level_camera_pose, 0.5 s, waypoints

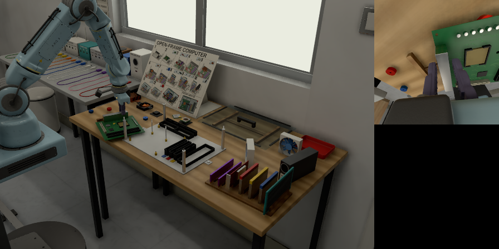R -290 687 1460, -1 100 0, 44 0 -90, 26. Base. Camera 742, 0 46 89, 100 0 0
R427672615499600500544500410026 B500500500

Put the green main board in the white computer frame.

R428675614
